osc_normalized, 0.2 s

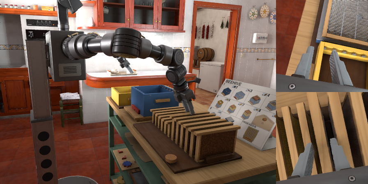R 532 -607 158, 42 -5 -91, -12 -99 0, 31. L 629 267 236, 61 -8 -79, -13 -99 0, 30. Base. Camera -128 -1323 470, 45 86 -23, 89 -46 1

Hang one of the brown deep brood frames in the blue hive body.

[0.000, -0.001, -0.053, 0.000, 0.000, 0.000, 0.44, 0.000, 0.000, 0.000, 0.000, 0.000, 0.000, 0.45, 0.000, 0.000, 0.000]
